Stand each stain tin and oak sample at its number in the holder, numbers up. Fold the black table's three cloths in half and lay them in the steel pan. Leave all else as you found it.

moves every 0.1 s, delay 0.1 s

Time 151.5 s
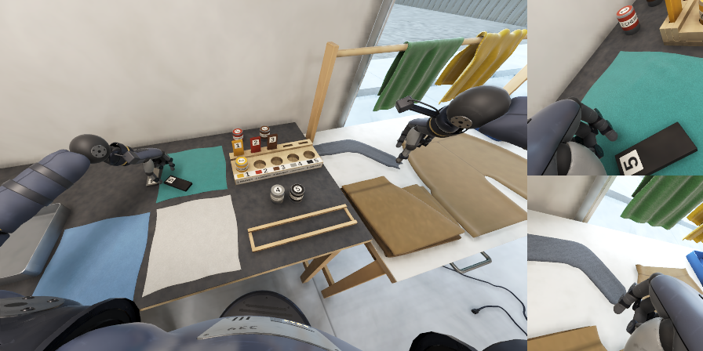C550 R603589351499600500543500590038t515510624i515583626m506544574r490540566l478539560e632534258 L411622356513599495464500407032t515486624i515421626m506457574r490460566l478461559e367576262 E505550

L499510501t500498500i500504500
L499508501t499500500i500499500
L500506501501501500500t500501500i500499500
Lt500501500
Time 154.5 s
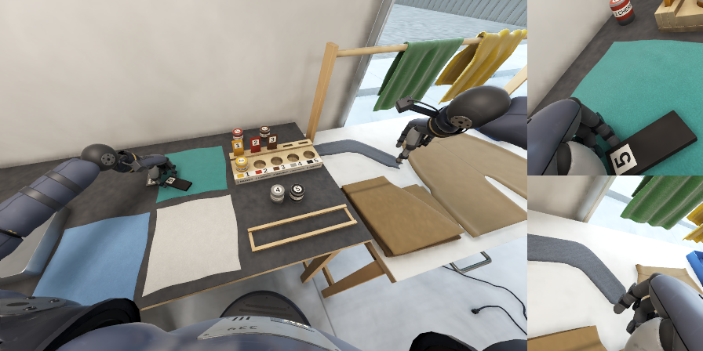C550 R603589351499600500543500590038t515510624i515583626m506544574r490540566l478539560e632534258 L411629357513599495463500407024t515482625i515430626m506457574r490460566l478461559e368580263 E505550

Lt501489498i501511497m500500497r500500497l501500497
Li501510498
Lm500500497r500500497
Lm500500497r500500497l501499497
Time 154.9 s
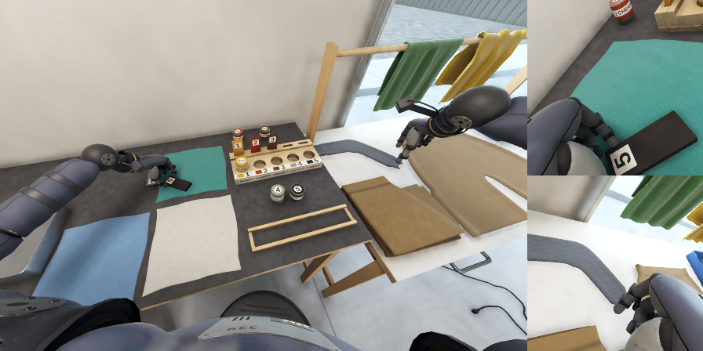C550 R603589351499600500543500590038t515510624i515583626m506544574r490540566l478539560e632534258 L411629357513599495463500407023t515482624i515431625m506457571r490460563l479461557e368580263 E505550

Lm500500497
Lm500500497r500500497
L500500500m500500497r500499497l500499498
L500497500
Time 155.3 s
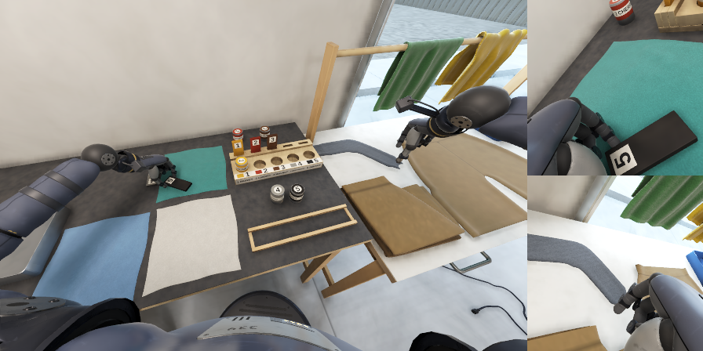C550 R603589351499600500543500590038t515510624i515583626m506544574r490540566l478539560e632534258 L411629357513599495463500407023t515482624i515431625m506457567r490460559l479460554e368580263 E505550

L501493500m500499498
L501489500
L502487499m500499498r499499499l500499499
L503486499
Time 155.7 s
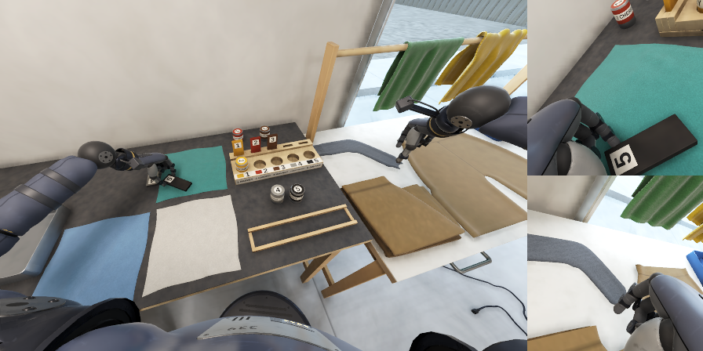C550 R603589351499600500543500590038t515510624i515583626m506544574r490540566l478539560e632534258 L411625357513599495463500407023t515482624i515431625m506456565r490459558l479459552e368578262 E505550

L504486499
L505487498
L505487498
L506486497
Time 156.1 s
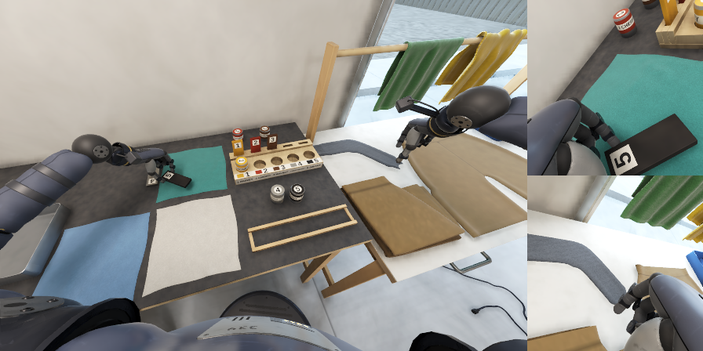C550 R603589351499600500543500590038t515510624i515583626m506544574r490540566l478539560e632534258 L413619356513599495463500407023t515482624i515431625m506455564r490458558l478459552e367576263 E505550

L505487497
L504488498
L503490499
L502492500
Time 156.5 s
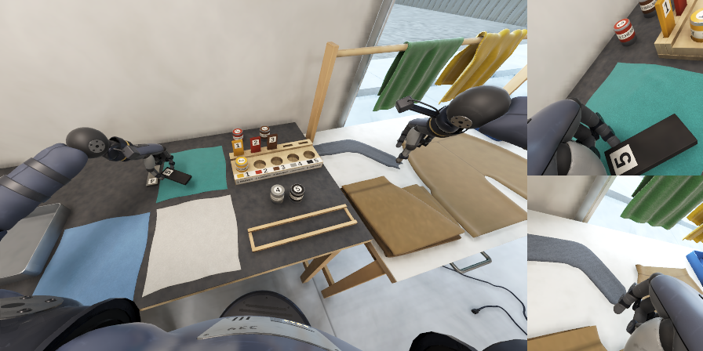C550 R603589351499600500543500590038t515510624i515583626m506544574r490540566l478539560e632534258 L415614355513599495463500407023t515482624i515431625m506455564r490458558l478459552e367574263 E505550

L501494500
hold
hold
hold
L501499500501502501500
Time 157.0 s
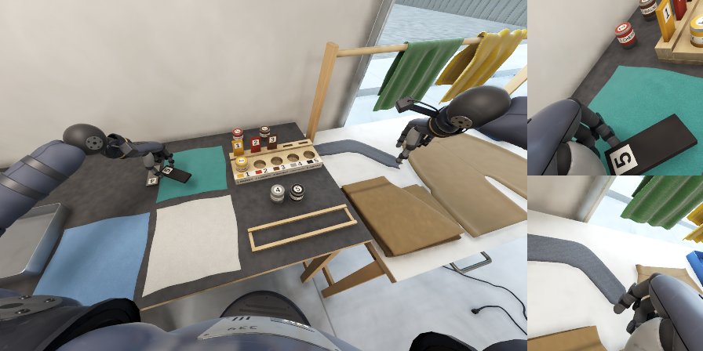C550 R603589351499600500543500590038t515510624i515583626m506544574r490540566l478539560e632534258 L416612355513599495463500407023t515482624i515431625m506455564r490458558l478459552e367574263 E505550

L503497500503503503500
L504495500505503505500
L505493500506504506500
L506492501507505506500
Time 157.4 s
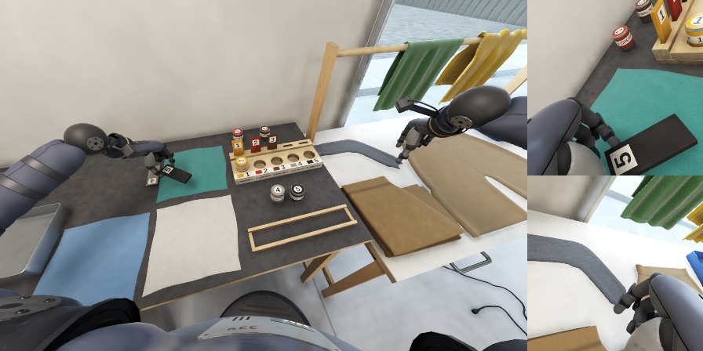C550 R603589351499600500543500590038t515510624i515583626m506544574r490540566l478539560e632534258 L417611355507600500459503409023t515482624i515431625m506455564r490458558l478459552e366573263 E505550

L507492501508505507500
L507492501508505507500
L506492501508506507500
L506492500508506507500
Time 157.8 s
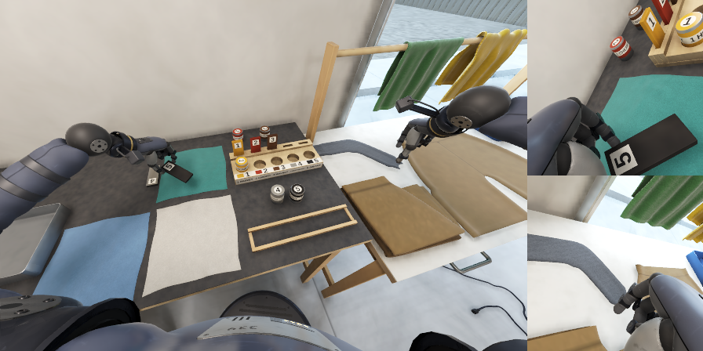C550 R603589351499600500543500590038t515510624i515583626m506544574r490540566l478539560e632534258 L419607356497599511451509413023t515482624i515431625m506455564r490458558l478459552e366572263 E505550

L507492500508506507500
L507492501508505507500
L507492501508505507500
L507492500508506507500
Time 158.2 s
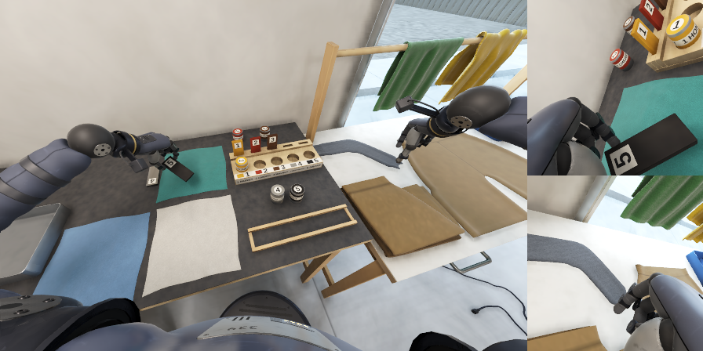C550 R603589351499600500543500590038t515510624i515583626m506544574r490540566l478539560e632534258 L422604357488596524443513419023t515482624i515431625m506455564r490458558l478459552e366572263 E505550

L506492500508506508500
L506492501507505508500
L506492501507505507500
L506493501508506507500
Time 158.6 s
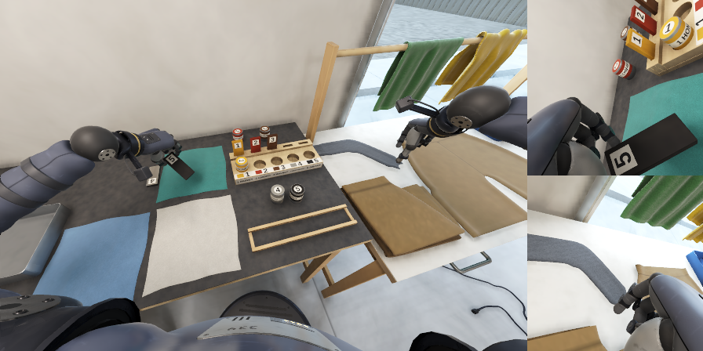C550 R603589351499600500543500590038t515510624i515583626m506544574r490540566l478539560e632534258 L424600358480591536435515426023t515482624i515431625m506455564r490458558l478459552e366572264 E505550

L506493500508506507500
L507493500508505507500
L509493501508505507500
L511494502508506507500
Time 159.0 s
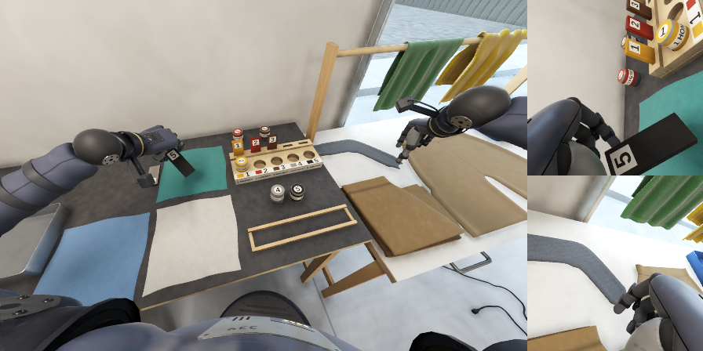C550 R603589351499600500543500590038t515510624i515583626m506544574r490540566l478539560e632534258 L427597359474583549427516434023t515482624i515431625m506455564r490458558l478459552e366573264 E505550

L513495503508506507500
L515495503508505508500
L517495503508506508500
L516496503508506507500
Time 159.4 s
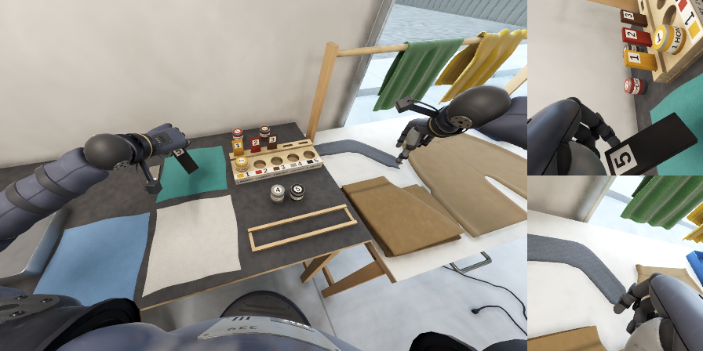C550 R603589351499600500543500590038t515510624i515583626m506544574r490540566l478539560e632534258 L433594360470573561420515442023t515482624i515431625m506455564r490458558l478459552e369578267 E505550

L516495504508505507500
L516495503508505507500
L516496503508506507500
L516496504508506507500
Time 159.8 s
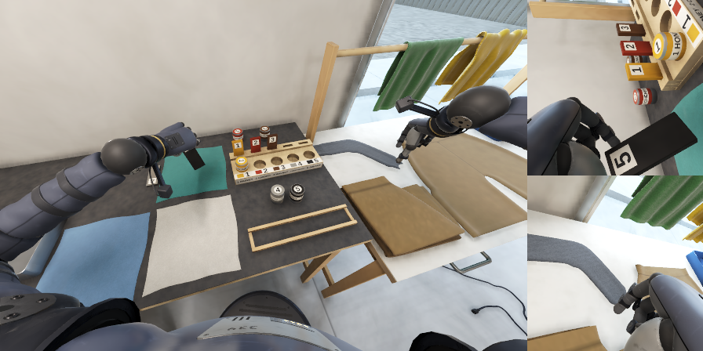C550 R603589351499600500543500590038t515510624i515583626m506544574r490540566l478539560e632534258 L440592362468562572414512451023t515482624i515431625m506455564r490458558l478459552e372583271 E505550

L516496504508506507500
L516496503508506507500
L514496503508505507500
L509497502505503504500
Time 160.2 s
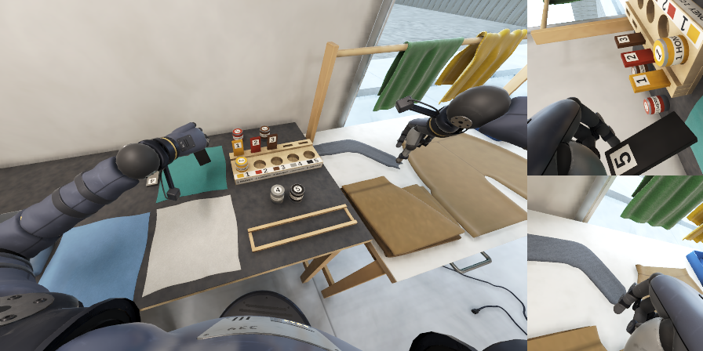C550 R603589351499600500543500590038t515510624i515583626m506544574r490540566l478539560e632534258 L447589364469549581409508460023t515482624i515431625m506455564r490458558l478459552e376587274 E505550

hold
hold
hold
hold
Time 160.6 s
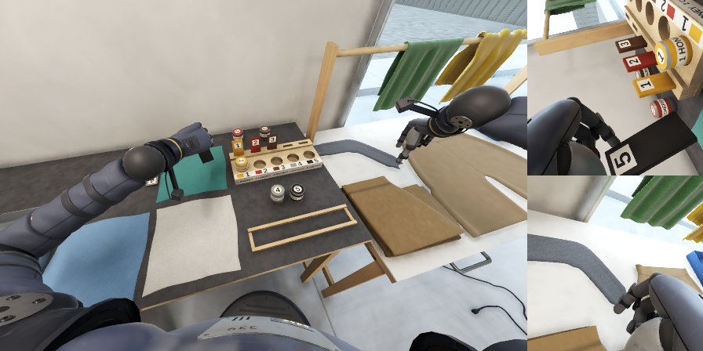C550 R603589351499600500543500590038t515510624i515583626m506544574r490540566l478539560e632534258 L448589365469546583408507462023t515482624i515431625m506455564r490458558l478459552e376588275 E505550

L506498501503502504500
L513497503507505507500
L517496504508506507500
L518496505507505506500
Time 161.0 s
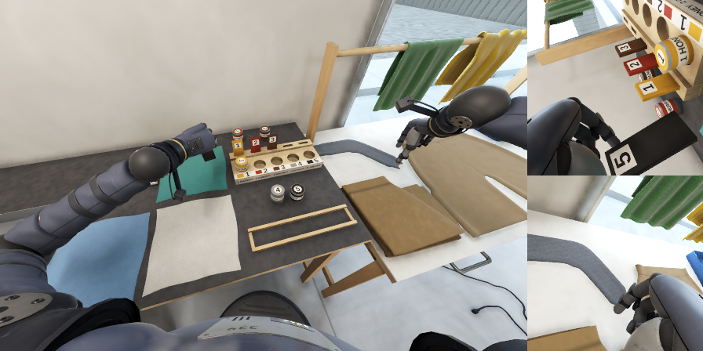C550 R603589351499600500543500590038t515510624i515583626m506544574r490540566l478539560e632534258 L453587366471536588405503467023t515482624i515431625m506455564r490458558l478459552e379590277 E505550

L522498505505504505500
L527499506504503503500
L531499507503501502500
L533500507
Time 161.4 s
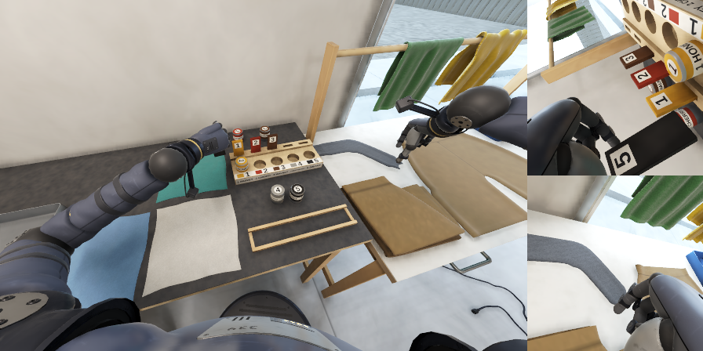C550 R603589351499600500543500590038t515510624i515583626m506544574r490540566l478539560e632534258 L464586369472529592404499471023t515482624i515431625m506455564r490458558l478459552e388596285 E505550

L534501507501501501500
L534501507
L534500507
L534500507501501500500
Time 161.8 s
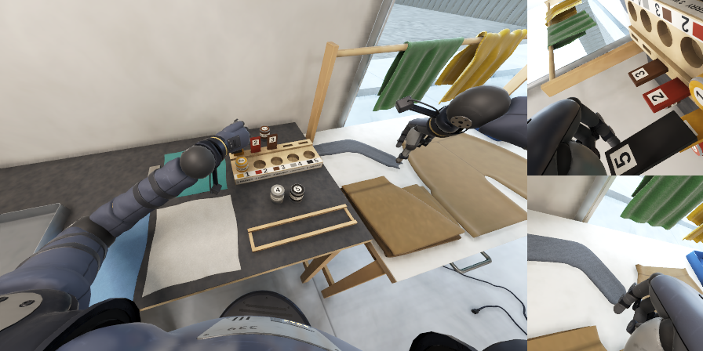C550 R603589351499600500543500590038t515510624i515583626m506544574r490540566l478539560e632534258 L479587372473528592404499472023t515482624i515431625m506455564r490458558l478459552e402602294 E505550

L534500507501501501500
L534500507
L534500507501501501500
L535500508
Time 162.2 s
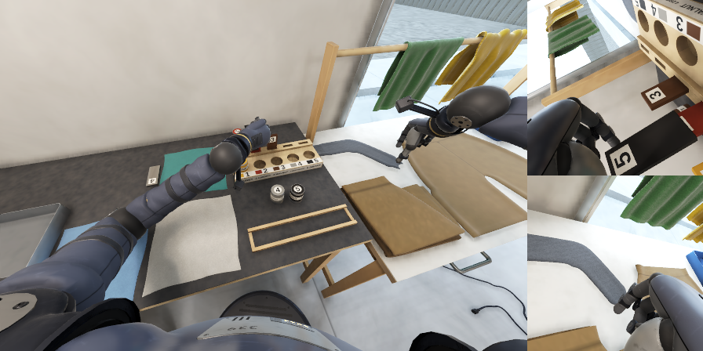C550 R603589351499600500543500590038t515510624i515583626m506544574r490540566l478539560e632534258 L494587375473526593404498473023t515482624i515431625m506455564r490458558l478459552e417604301 E505550

L535501508
L534500507501501500500
L533501506501501501500
L533500507
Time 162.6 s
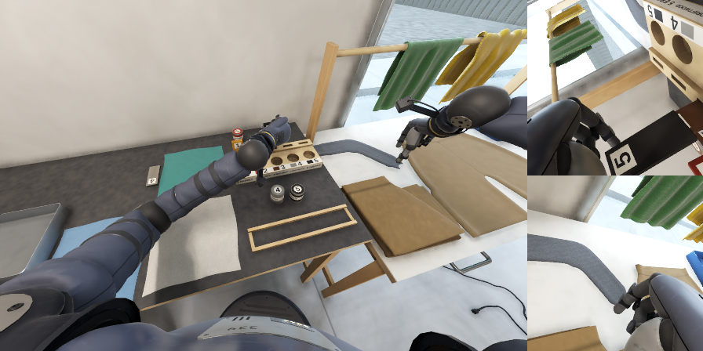C550 R603589351499600500543500590038t515510624i515583626m506544574r490540566l478539560e632534258 L510587379474525593404497474023t515482624i515431625m506455564r490458558l478459552e431604305 E505550

L534500507501501500500
L535501508501501500500
L533501509501501501500
L531502511
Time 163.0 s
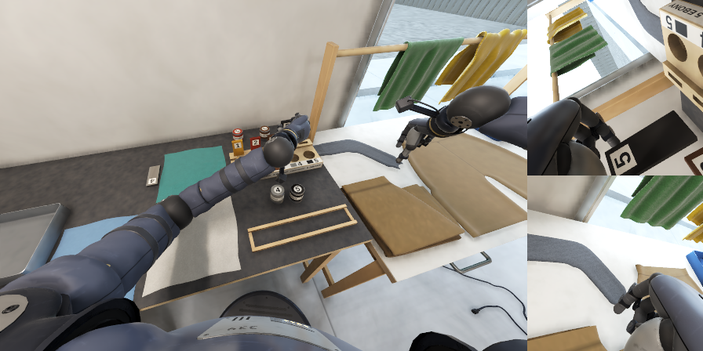C550 R603589351499600500543500590038t515510624i515583626m506544574r490540566l478539560e632534258 L525587382474524594403496474023t515482624i515431625m506455564r490458558l478459552e445602308 E505550

L529504515
L526507519
L524508522e521485507
L523510522e516478511
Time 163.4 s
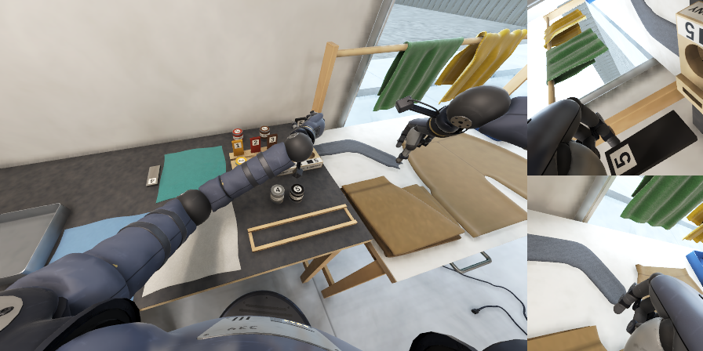C550 R603589351499600500543500590038t515510624i515583626m506544574r490540566l478539560e632534258 L537590390474524594403496474023t515482624i515431625m506455564r490458558l478459552e456598310 E505550

L519512520e512478511
L513514516e509483508
L508514512e505488506
L504512508e502490505
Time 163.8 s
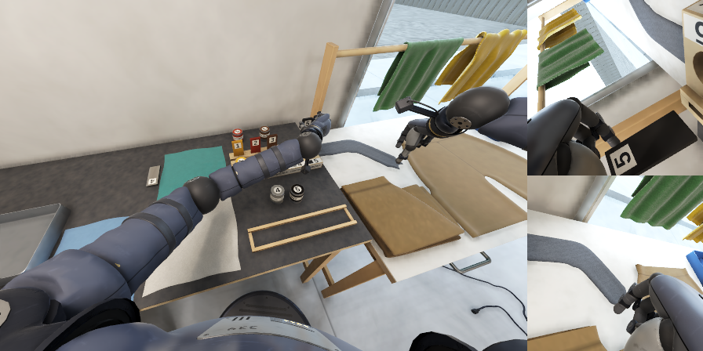C550 R603590351499600500543500590038t515510624i515583626m506544574r490540566l478539560e632534258 L543596398474523594403496474023t515482624i515431625m506455564r490458558l478459552e461590314 E505550

L501508504e500494503
hold
hold
hold
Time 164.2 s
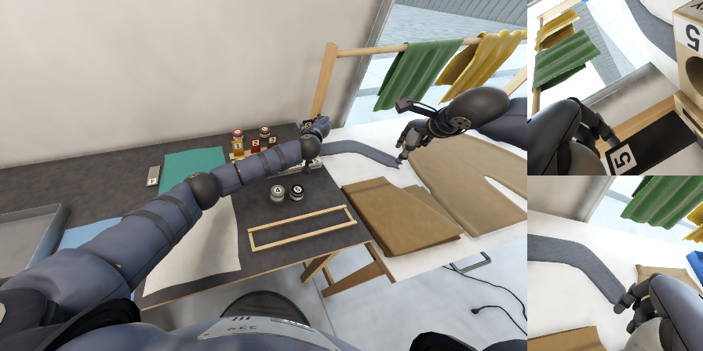C550 R603590351499600500543500590038t515510624i515583626m506544574r490540566l478539560e632534258 L544598399475524594403496475023t515482624i515431625m506455564r490458558l478459552e461589315 E505550

L500500500501500500500
L500501500502500500500e498497502
L500503499503501501500e496496503
L499503500504501501500e496497503
L500503500504501501500
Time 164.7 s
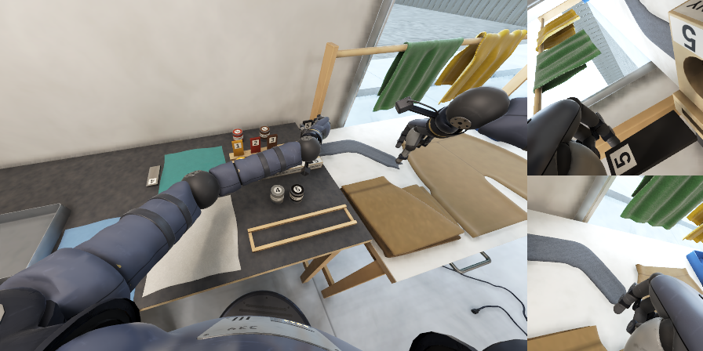C550 R603590351499600500543500590038t515510624i515583626m506544574r490540566l478539560e632535258 L544599399475520595403496475023t515482624i515431625m506455564r490458558l478459552e460588315 E505550

L499503500504501501500e498498502
L499503500503500501500
L499501500503500501500e499496502
Le499497502
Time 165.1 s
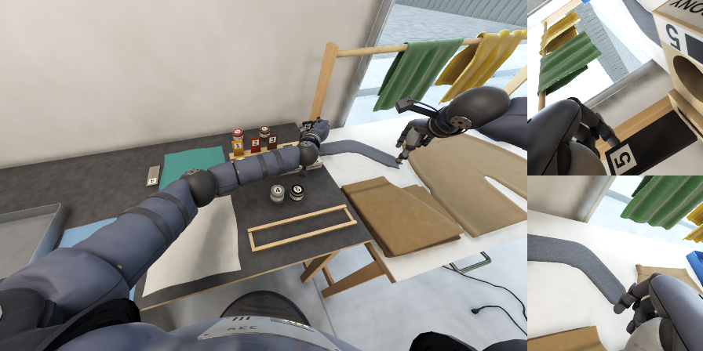C550 R603590351499600500543500590038t515510624i515583626m506544574r490540566l478539560e632534258 L544600399475515596403496476023t515482624i515431625m506455564r490458558l478459552e459587316 E505550

L500500500
hold
hold
hold
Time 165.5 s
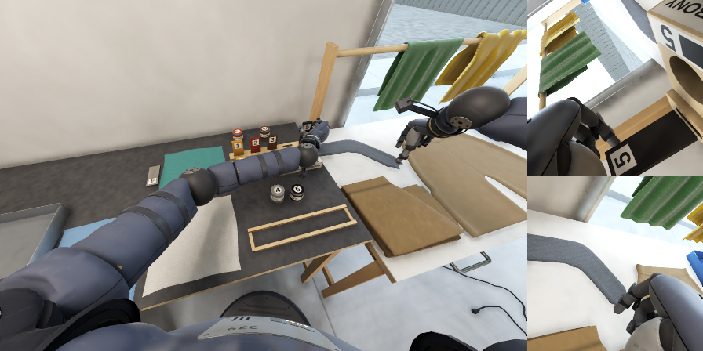C550 R603590351499600500543500590038t515510624i515583626m506544574r490540566l478539560e632534258 L544600399476513596403496476023t515482624i515431625m506455564r490458558l478459552e459586316 E505550

L500501500e499497501
L500503500e499496502
L499504501e499496502
L499505500e499496502
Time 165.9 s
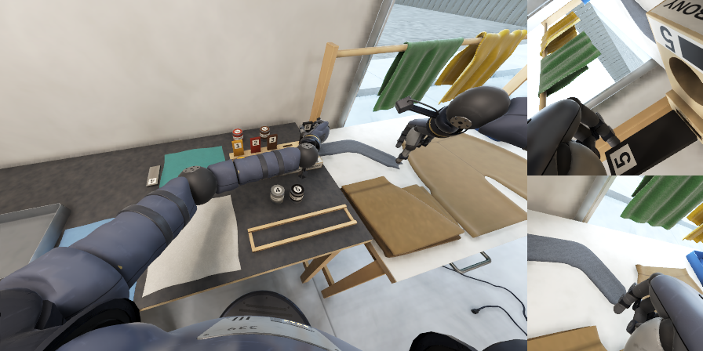C550 R603589351499600500543500590038t515510624i515583626m506544574r490540566l478539560e632534258 L544601399476513596403496476023t515482624i515431625m506455564r490458558l478459552e459585317 E505550

L499505500e500495502
L500504500e500495502
L500503500e500495502
L500504500e500496501
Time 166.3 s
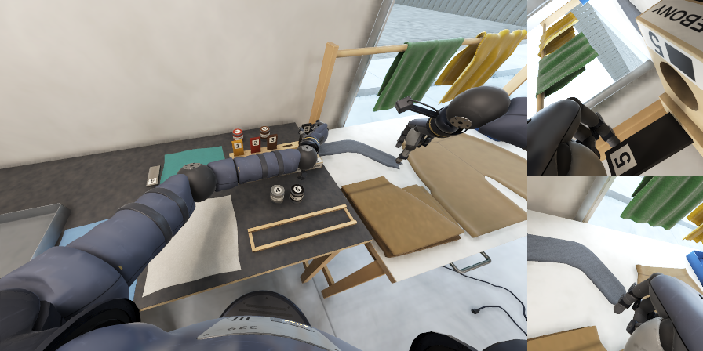C550 R603590351499600500543500590038t515510624i515583626m506544574r490540566l478539560e632534258 L544603399476513596403496476023t515482624i515431625m506455564r490458558l478459552e459583318 E505550

L500504500e500499500
L500504499e501501500
L500504499
L500504500
